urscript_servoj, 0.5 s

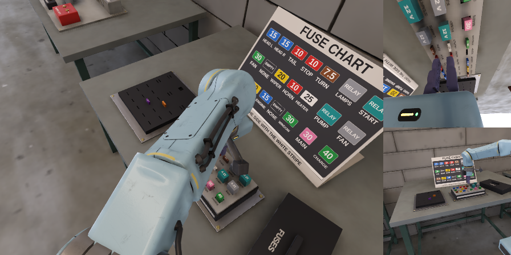R joints -43 23 -12 79 -23 93 -87, 489 293 94, 0 0 -100, -100 2 0, 13. Torso joints 313. Base. Camera 253 67 585, 37 51 -78, 82 -57 2
servoj([-0.7440, 0.4078, -0.2172, 1.3806, -0.3951, 1.6242, -1.5122])
rq_move(209)
set_torso([0.313])
set_base([0.000, 0.000, 0.0000])

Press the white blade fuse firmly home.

servoj([-0.7391, 0.4041, -0.2166, 1.4169, -0.3805, 1.5834, -1.5033])
set_base([0.000, 0.000, -0.0003])
